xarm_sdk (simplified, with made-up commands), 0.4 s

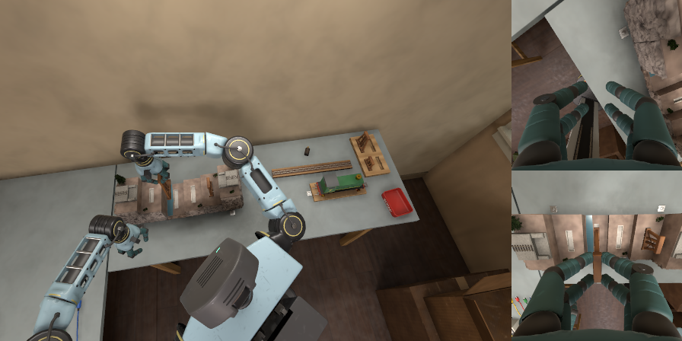R 550 -97 1121, 0 -1 -100, -65 -76 0, 6, tips 19 -10 130, 19 12 130, -19 12 130, -19 -10 130. L 459 115 1029, 0 0 -100, 35 -94 0, 24, tips 19 20 131, 19 -20 131, -19 -20 131, -19 20 131. Base. Camera 14 -10 1986, 29 -35 -89, -76 -65 0
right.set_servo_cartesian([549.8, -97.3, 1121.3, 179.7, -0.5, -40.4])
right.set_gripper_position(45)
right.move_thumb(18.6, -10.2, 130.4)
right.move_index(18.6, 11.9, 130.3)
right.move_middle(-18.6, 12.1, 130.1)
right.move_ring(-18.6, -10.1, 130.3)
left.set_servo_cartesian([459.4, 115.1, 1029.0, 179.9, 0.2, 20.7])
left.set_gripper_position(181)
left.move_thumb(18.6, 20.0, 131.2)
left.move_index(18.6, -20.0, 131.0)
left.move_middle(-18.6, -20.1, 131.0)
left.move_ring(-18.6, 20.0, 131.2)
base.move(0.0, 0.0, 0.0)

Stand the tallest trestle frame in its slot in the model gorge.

right.set_servo_cartesian([550.1, -100.0, 1041.1, 179.6, 0.0, -40.9])
right.set_gripper_position(0)
right.move_thumb(18.6, 4.1, 124.2)
right.move_index(18.6, -11.8, 117.2)
right.move_middle(-18.6, -11.8, 117.2)
right.move_ring(-18.6, 12.0, 118.2)
left.set_servo_cartesian([459.2, 114.7, 1026.5, 179.7, 0.1, 20.9])
left.set_gripper_position(182)
left.move_thumb(18.6, 20.2, 131.3)
left.move_index(18.6, -19.6, 131.3)
left.move_middle(-18.6, -20.6, 131.3)
left.move_ring(-18.6, 20.3, 131.3)
